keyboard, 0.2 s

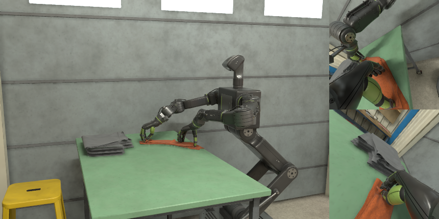R -115 491 1874, -17 99 -2, -98 -17 -13, 0, tips 13 47 121, 22 56 126, 3 57 126, -12 49 122, -28 51 109. L 142 489 1816, -8 99 7, 71 11 -69, 82, tips 15 4 124, 21 -93 126, 4 -93 125, -13 -94 122, -27 -93 108. Base. Camera 1329, 0 16 99, 100 0 0

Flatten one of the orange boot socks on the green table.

L> d2 s3 z5 index 0 -2 0 middle 0 -1 0 ring 0 -1 0 little 0 -1 0
